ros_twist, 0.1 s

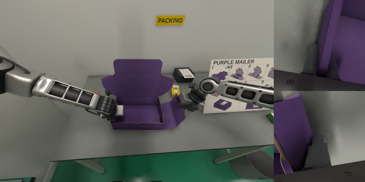R 417 -214 51, 0 37 -93, -1 -93 -37, 0. L 422 117 22, 39 0 -92, 0 -100 0, 10. Base. Head 0 45. Camera 120 0 505, 71 0 -71, 0 -100 0

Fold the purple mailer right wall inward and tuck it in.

right_twist: {linear: {x: -0.008, y: -0.095, z: -0.083}, angular: {x: 0.13, y: 0.00, z: 0.00}}
right_gripper: {position: 0.000}
left_twist: {linear: {x: 0.000, y: 0.000, z: 0.000}, angular: {x: 0.00, y: 0.00, z: 0.00}}
left_gripper: {position: 0.008}
cmd_vel: {linear: {x: 0.000, y: 0.000}, angular: {z: 0.00}}
head: {pan: 0.00, tilt: 0.00}
